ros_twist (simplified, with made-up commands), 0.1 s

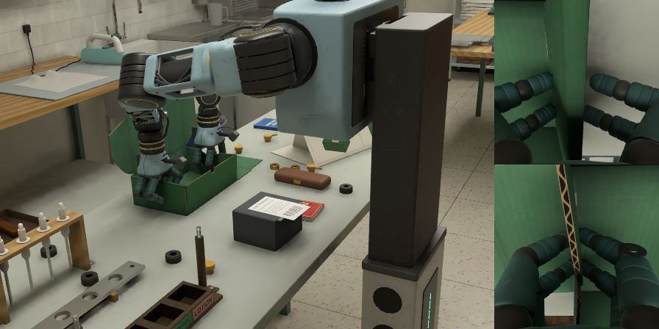R 506 -229 19, 0 0 -100, -2 100 0, 0, tips 19 -5 130, 19 8 131, -19 7 128, -19 -5 127. L 502 9 22, -5 0 -100, -2 100 1, 28, tips 19 19 109, 19 -26 110, -19 -27 111, -19 12 109. Base. Camera -419 1114 662, 48 -80 -36, -86 -50 -4

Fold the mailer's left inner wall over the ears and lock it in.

right_twist: {linear: {x: 0.000, y: 0.000, z: 0.000}, angular: {x: 0.00, y: 0.00, z: 0.00}}
right_gripper: {position: 0.000}
right_thumb: {thumb_x: 0.000, thumb_y: 0.000, thumb_z: 0.000}
right_index: {index_x: 0.000, index_y: 0.000, index_z: 0.000}
right_middle: {middle_x: 0.000, middle_y: 0.000, middle_z: 0.000}
right_ring: {ring_x: 0.000, ring_y: 0.000, ring_z: 0.000}
left_twist: {linear: {x: 0.002, y: 0.007, z: -0.030}, angular: {x: 0.18, y: 0.03, z: 0.06}}
left_gripper: {position: 0.029}
left_thumb: {thumb_x: 0.000, thumb_y: 0.000, thumb_z: 0.000}
left_index: {index_x: 0.000, index_y: 0.000, index_z: 0.000}
left_middle: {middle_x: 0.000, middle_y: 0.000, middle_z: 0.000}
left_ring: {ring_x: 0.000, ring_y: -0.014, ring_z: 0.000}
cmd_vel: {linear: {x: 0.000, y: 0.000}, angular: {z: 0.00}}
